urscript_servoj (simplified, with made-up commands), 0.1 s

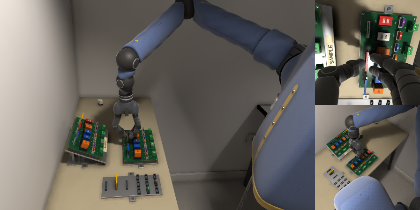R joints 108 27 -122 109 -65 10 -38, 705 -118 83, -5 -2 -100, -89 -45 5, 10, tips 0 -17 176, 15 16 178, -15 16 178. Torso joints 705. Base. Camera 312 745 748, 25 -84 -47, -94 -32 7
servoj([1.8816, 0.4759, -2.1233, 1.8989, -1.1362, 0.1721, -0.6709])
rq_move(239)
set_thumb([0.000, -0.017, 0.176])
set_index([0.015, 0.016, 0.178])
set_middle([-0.015, 0.016, 0.178])
set_torso([0.705])
set_base([0.000, 0.000, 0.0000])

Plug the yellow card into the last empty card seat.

servoj([1.8834, 0.4754, -2.1219, 1.8986, -1.1381, 0.1749, -0.6704])
rq_move(234)
set_thumb([0.000, -0.019, 0.176])
set_index([0.015, 0.018, 0.178])
set_middle([-0.015, 0.018, 0.178])
set_base([0.000, 0.000, 0.0001])
